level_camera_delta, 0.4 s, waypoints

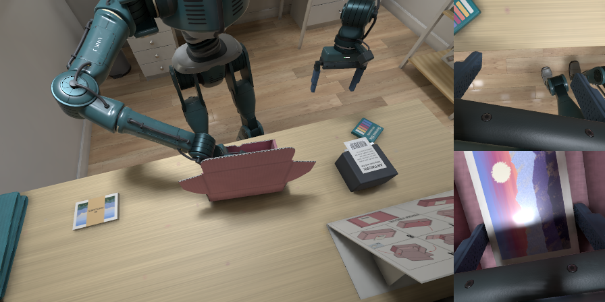R -26 679 303, 34 94 3, 13 -1 -99, 104. L 301 524 528, -1 98 -21, -100 0 2, 110. Base. Camera 697, -6 86 50, 100 7 0

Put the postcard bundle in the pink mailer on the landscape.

R500483500500500500505 B500500500
